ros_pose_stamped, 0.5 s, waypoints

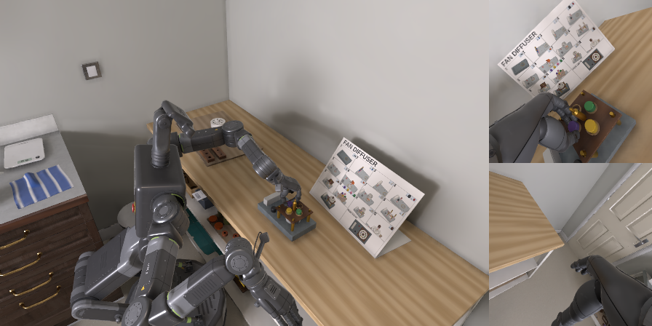R 300 -604 182, 0 0 -100, 70 -71 0, 96, tips 15 -12 123, 21 106 124, 4 106 125, -13 107 122, -28 104 102. L 536 -138 106, 2 -1 -100, -100 0 -2, 14, tips 15 -31 124, 24 -60 125, 6 -60 125, -10 -43 56, -22 -42 51. Base. Camera 90 -1040 1033, 22 78 -59, 96 -28 -1
right_pose: {position: {x: 0.3002, y: -0.6038, z: 0.1823}, orientation: {x: 0.926, y: 0.377, z: 0.001, w: 0.000}}
right_gripper: {position: 0.0960}
right_thumb: {thumb_x: 0.0150, thumb_y: -0.0120, thumb_z: 0.1231}
right_index: {index_x: 0.0211, index_y: 0.1057, index_z: 0.1242}
right_middle: {middle_x: 0.0040, middle_y: 0.1063, middle_z: 0.1253}
right_ring: {ring_x: -0.0125, ring_y: 0.1067, ring_z: 0.1216}
right_little: {little_x: -0.0281, little_y: 0.1044, little_z: 0.1022}
left_pose: {position: {x: 0.5364, y: -0.1377, z: 0.1060}, orientation: {x: -0.706, y: 0.708, z: -0.009, w: 0.004}}
left_gripper: {position: 0.0144}
left_thumb: {thumb_x: 0.0148, thumb_y: -0.0307, thumb_z: 0.1245}
left_index: {index_x: 0.0238, index_y: -0.0599, index_z: 0.1249}
left_middle: {middle_x: 0.0061, middle_y: -0.0602, middle_z: 0.1251}
left_ring: {ring_x: -0.0099, ring_y: -0.0428, ring_z: 0.0556}
left_little: {little_x: -0.0219, little_y: -0.0421, little_z: 0.0510}
base: {forward: 0.0000, left: 0.0000, turn_left: 0.000}

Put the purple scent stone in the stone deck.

right_pose: {position: {x: 0.3004, y: -0.6041, z: 0.1821}, orientation: {x: 0.926, y: 0.377, z: 0.001, w: 0.000}}
right_thumb: {thumb_x: 0.0149, thumb_y: -0.0120, thumb_z: 0.1231}
left_pose: {position: {x: 0.5364, y: -0.1376, z: 0.1058}, orientation: {x: -0.706, y: 0.708, z: -0.009, w: 0.003}}
left_gripper: {position: 0.0172}
left_thumb: {thumb_x: 0.0149, thumb_y: -0.0296, thumb_z: 0.1245}
left_index: {index_x: 0.0237, index_y: -0.0620, index_z: 0.1249}
left_middle: {middle_x: 0.0061, middle_y: -0.0622, middle_z: 0.1251}
left_ring: {ring_x: -0.0100, ring_y: -0.0426, ring_z: 0.0555}
left_little: {little_x: -0.0214, little_y: -0.0417, little_z: 0.0510}
